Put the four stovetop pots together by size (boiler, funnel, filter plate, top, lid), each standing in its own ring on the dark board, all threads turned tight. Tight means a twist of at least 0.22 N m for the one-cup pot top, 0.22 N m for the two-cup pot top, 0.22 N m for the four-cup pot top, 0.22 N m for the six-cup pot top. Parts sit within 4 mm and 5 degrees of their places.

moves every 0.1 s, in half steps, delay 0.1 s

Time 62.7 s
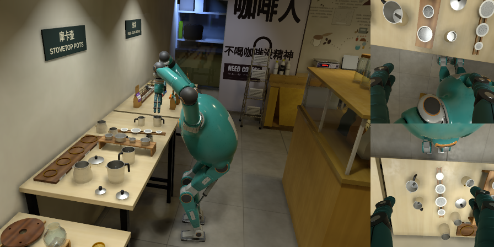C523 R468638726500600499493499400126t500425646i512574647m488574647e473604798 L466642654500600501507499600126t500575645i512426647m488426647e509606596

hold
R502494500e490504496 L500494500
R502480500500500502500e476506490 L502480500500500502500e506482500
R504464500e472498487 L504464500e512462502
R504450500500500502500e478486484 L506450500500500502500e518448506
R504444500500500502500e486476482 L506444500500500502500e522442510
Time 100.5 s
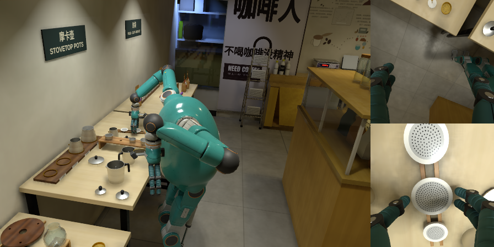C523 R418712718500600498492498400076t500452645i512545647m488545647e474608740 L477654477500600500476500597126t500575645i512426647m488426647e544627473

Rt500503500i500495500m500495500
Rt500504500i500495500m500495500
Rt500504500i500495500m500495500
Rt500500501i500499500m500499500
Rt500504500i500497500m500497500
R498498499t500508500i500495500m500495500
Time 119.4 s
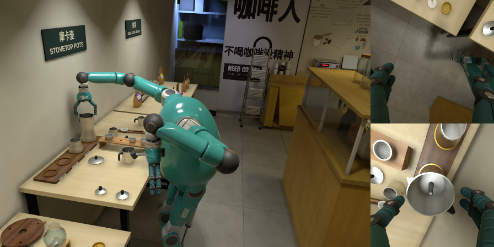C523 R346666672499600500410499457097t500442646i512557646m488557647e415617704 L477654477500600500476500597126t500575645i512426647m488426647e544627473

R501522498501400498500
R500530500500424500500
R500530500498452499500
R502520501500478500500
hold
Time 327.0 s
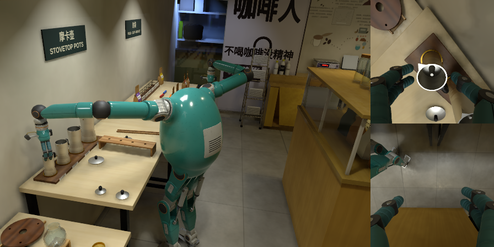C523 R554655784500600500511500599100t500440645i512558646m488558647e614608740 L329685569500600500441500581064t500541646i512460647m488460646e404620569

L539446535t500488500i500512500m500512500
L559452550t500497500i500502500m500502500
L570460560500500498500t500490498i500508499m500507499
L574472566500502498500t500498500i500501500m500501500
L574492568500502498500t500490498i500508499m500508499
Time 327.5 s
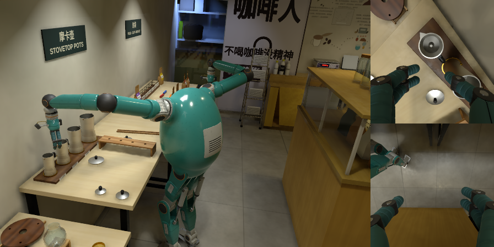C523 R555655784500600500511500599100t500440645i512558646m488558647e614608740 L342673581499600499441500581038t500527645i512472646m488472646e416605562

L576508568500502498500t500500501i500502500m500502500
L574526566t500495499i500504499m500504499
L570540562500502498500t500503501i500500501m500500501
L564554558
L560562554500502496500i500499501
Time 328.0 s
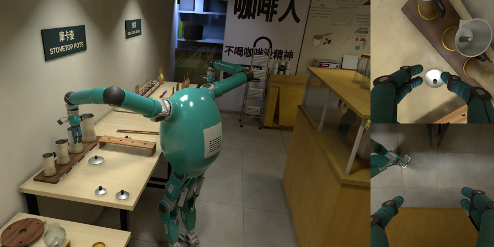C523 R554655784500600500511500599100t500440645i512558646m488558647e614608740 L361678598500600498443501582030t500524645i512476646m488476646e422599561

L557568552
L553574549500502498500
L545576543
L537574535
L523556521
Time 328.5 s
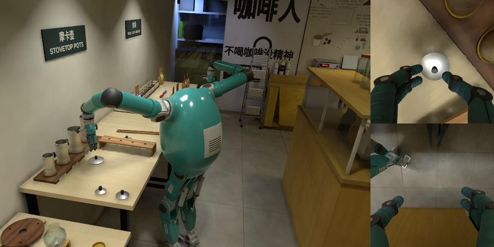C523 R554655784500600500511500599100t500440645i512558646m488558647e614608740 L375697611501600498444503583033t500526646i512476647m488475647e417605562

L510536508
L502516502
hold
hold
L498508502t500496500i500505500m500505500
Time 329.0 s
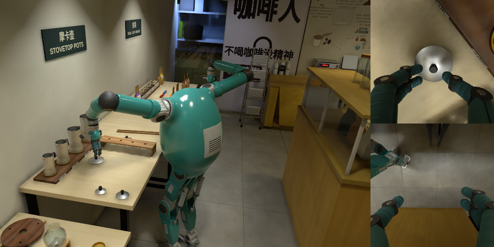C523 R554655784500600500511500599100t500440645i512558646m488558647e614608740 L378704613501600498444503583033t500526646i512476647m488475647e415607563

L494518504t500495500i500506500
L494526504502502500500t500495500m500506500
L496530502t500495500i500506500m500506500
L500526502t500495500i500506500m500506500
L500518500t500495500i500506500m500506500
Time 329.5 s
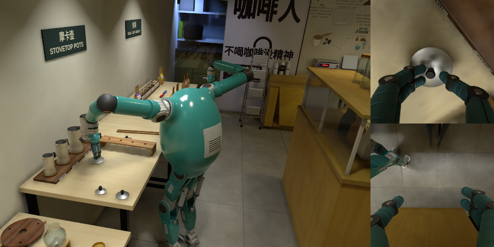C523 R554655784500600500511500599100t500440645i512558646m488558647e614608740 L377711614502600499444502583019t500519646i512483647m488483647e412611564

Lt500495500i500506500m500506500
L500504500t500495500i500506500m500506500
Lt500495500i500506500m500506500
Lt500499500i500506500m500506500
Lt500497499i500503499m500503499
Lt500494497i500505497m500504497
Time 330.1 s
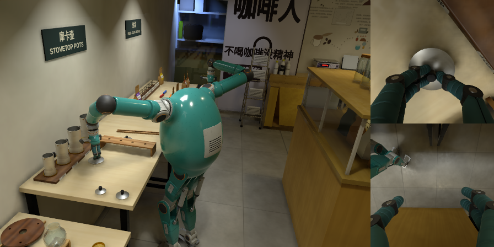C523 R554655784500600500511500599100t500440645i512558646m488558647e614608740 L377712614501600499444502583007t500515646i512490648m488490648e411612564

L500500500t500490495i500506496m500506496
Lt500490496
L500496500
L500484500i500506498m500507498
L500466502
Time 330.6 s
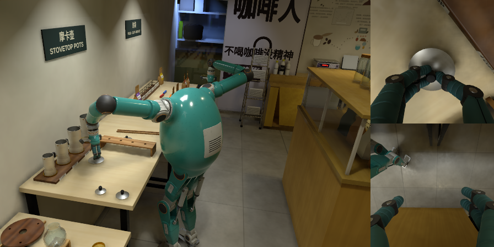C523 R554655784500600500511500599100t500440645i512558646m488558647e614608740 L377711614502600499444502583005t500513645i512490646m488490646e412611563

L498438506
L494416512
L489404522
L485404532
L479406545
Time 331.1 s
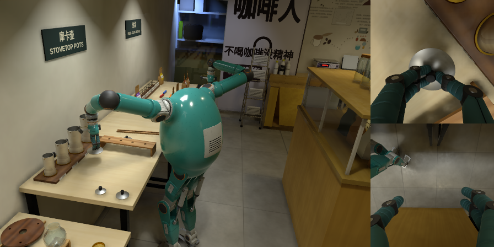C523 R554655784500600500511500599100t500440645i512558646m488558647e614608740 L375691618501600499444502583005t500513645i512490647m488490647e416605563

L475412553498500500500
L472418561
L468424567e443546540
L466432575500500502500
L464440583
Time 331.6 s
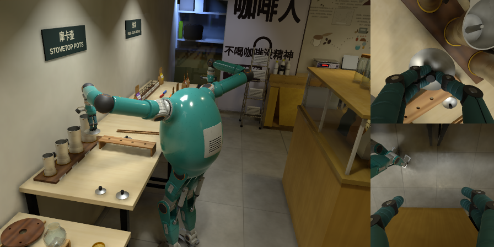C523 R554655784501600500511500599100t500440645i512558646m488558647e614608740 L368669633501600499444502583005t500513645i512490647m488490647e403615572

L460454587
L459466593
L459478597e453514605
L459488597e467490603
L459494593e477484599
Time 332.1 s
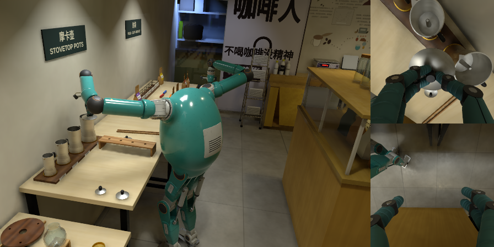C523 R554654784500600500511500599100t500440645i512558646m488558647e614607740 L356658661502600499444502583005t500513645i512490647m488490647e389621598

L460502587500502502500e483494595
L470502563e492494568
L483504536500500502500e497490538
L492502514e500490514
hold
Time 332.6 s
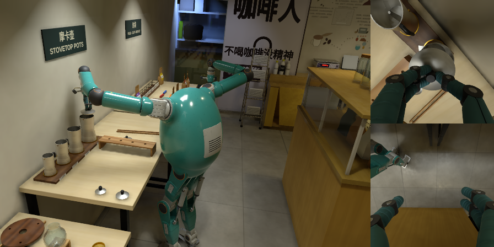C523 R554655784501600500511500599100t500440645i512558646m488558647e614608740 L350659675501600498445502583005t500513645i512490647m488490647e387619614

hold
hold
hold
hold
L492514498498500498500
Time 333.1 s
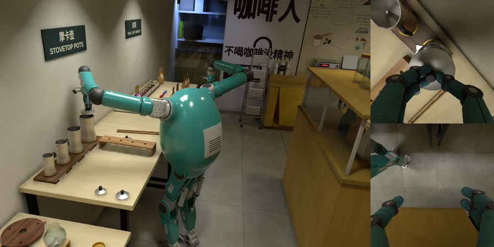C523 R554655784500600500511500599100t500440645i512558646m488558647e614608740 L349659675501600498445502583005t500513645i512490647m488490647e387618614

L486528496498500496500
L488532496498500496500
L494526498
L498520500500500498500
L500514500
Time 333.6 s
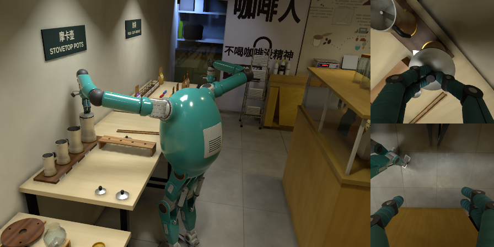C523 R554655784500600500511500599100t500440645i512558646m488558647e614608740 L347666675503600497445504583005t500513645i512490647m488490647e386621615

hold
L500502500m500508496
hold
hold
Lt500496499i500503499m500504499
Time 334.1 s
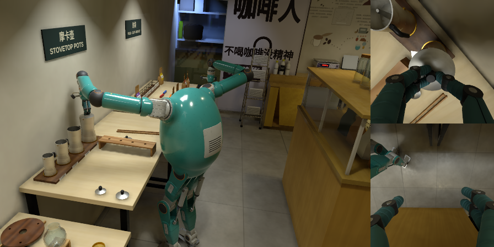C523 R554655784500600500511500599100t500440645i512558646m488558647e614608740 L347667675504600497445505583005t500513645i512490647m488490646e386622615

Lt500499500i500500501m500500501
Lt500501500i500498500m500498500
Lt500503500i500497500m500497500
L500492500t500504499i500496499m500496499
L500484500t500509500i500490500m500491500
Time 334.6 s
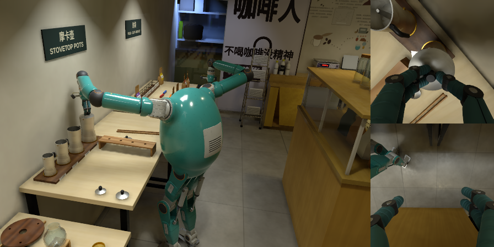C523 R554655784500600500511500599100t500440645i512558646m488558647e614608740 L347667675504600497445505583010t500515645i512488647m488487647e386621615

L500476500t500508500i500490500m500491500
L500478500t500505500i500493500m500493500
L500486500m500497500
hold
hold
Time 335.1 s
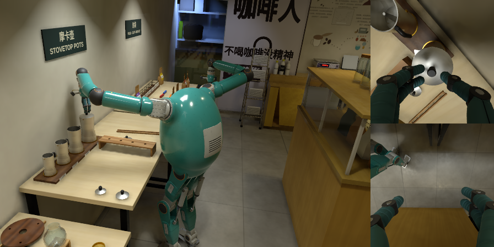C523 R554655784500600500511500599100t500440645i512558646m488558647e614608740 L347662675504600497445505583026t500522645i512479647m488479647e386620616

hold
L526492505t500503501i500496500m500497500
L556486510
L584492514t500503500i500497500m500497500
L599508517
L603528517500500500500
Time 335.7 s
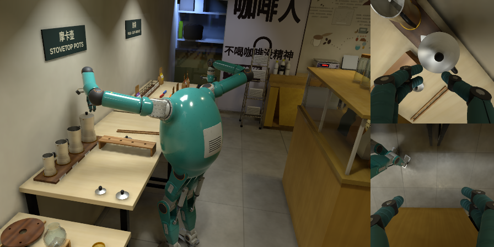C523 R554655784500600500511500599100t500440645i512558646m488558647e614608740 L361661677503600497445504583032t500525646i512475647m488476647e387619611

L599546517
L590562516502500500500
L584572516
L578578514
L576580514500500500500
